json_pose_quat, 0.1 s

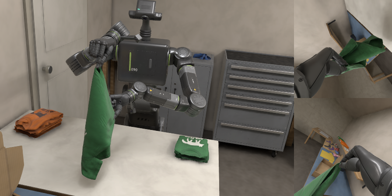R 634 -90 1276, 55 -14 -82, 80 -21 57, 0, tips 15 43 125, 17 53 126, 7 45 63, -10 43 56, -22 41 51. L 577 -49 1039, 97 13 -21, -13 99 0, 0, tips 14 -40 125, 24 -47 125, 6 -49 126, -10 -43 56, -22 -42 51. Base. Camera 1689 217 1590, -92 -10 -37, -13 99 7
{"right": {"position": [0.634, -0.090, 1.276], "rotation": [0.234, 0.755, 0.585, 0.183], "gripper": 0.000, "thumb": [0.015, 0.043, 0.125], "index": [0.017, 0.053, 0.126], "middle": [0.007, 0.045, 0.063], "ring": [-0.010, 0.043, 0.056], "little": [-0.022, 0.041, 0.051]}, "left": {"position": [0.577, -0.049, 1.039], "rotation": [0.627, -0.052, 0.776, 0.041], "gripper": 0.000, "thumb": [0.014, -0.040, 0.125], "index": [0.024, -0.047, 0.125], "middle": [0.006, -0.049, 0.126], "ring": [-0.010, -0.043, 0.056], "little": [-0.022, -0.042, 0.051]}, "base": [0.000, 0.000, 0.000]}

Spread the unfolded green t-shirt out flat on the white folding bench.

{"right": {"position": [0.632, -0.082, 1.274], "rotation": [0.228, 0.737, 0.608, 0.190], "thumb": [0.019, 0.081, 0.106], "index": [0.024, 0.017, 0.105], "little": [-0.021, 0.041, 0.051]}, "left": {"position": [0.565, -0.040, 1.041], "rotation": [0.610, -0.045, 0.790, 0.036], "thumb": [0.020, -0.075, 0.106], "index": [0.018, -0.031, 0.116], "middle": [0.004, -0.032, 0.115], "ring": [-0.010, -0.042, 0.056]}}
